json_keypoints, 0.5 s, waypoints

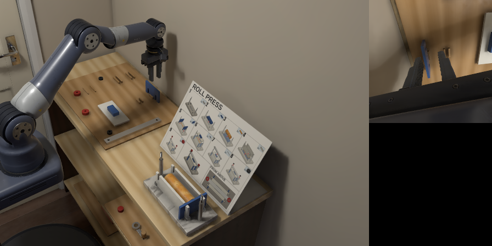R 684 85 161, 0 0 -100, -100 -9 0, 30. Base. Camera -165 -1126 1122, 50 59 -63, 78 -62 4
{"arm": {"points": [683.8, 85.2, 280.7, 708.5, 87.1, 160.7, 658.8, 82.4, 160.7]}, "base": [0.0, 0.0, 0.000]}

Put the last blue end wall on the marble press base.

{"arm": {"points": [707.9, 142.0, 252.9, 732.9, 140.5, 132.9, 683.0, 142.7, 132.9]}}
